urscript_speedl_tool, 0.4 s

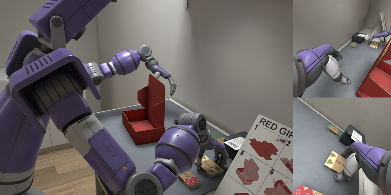R 236 569 782, -1 100 0, 89 1 46, 66, tips 15 7 125, 21 89 126, 4 87 126, -13 87 122. L 86 443 1187, -7 87 -50, -99 0 14, 76, tips 15 -1 124, 21 -92 126, 4 -92 125, -12 -93 122. Base. Camera 1411, 1 37 93, 100 -2 0

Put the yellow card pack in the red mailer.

speedl(in_tool([0.000, 0.000, 0.000, 0.00, 0.00, 0.00]), a=5) # right
rq_move(112) # right
set_thumb([0.000, 0.012, 0.000]) # right
set_index([0.000, -0.009, 0.000]) # right
set_middle([0.000, -0.018, 0.000]) # right
set_ring([0.000, -0.016, 0.000]) # right
speedl(in_tool([0.000, 0.000, 0.000, 0.00, 0.00, 0.00]), a=5) # left
rq_move(54) # left
set_thumb([0.000, 0.000, 0.000]) # left
set_index([0.000, 0.000, 0.000]) # left
set_middle([0.000, 0.000, 0.000]) # left
set_ring([0.000, 0.000, 0.000]) # left
set_base([0.000, 0.000, 0.000])
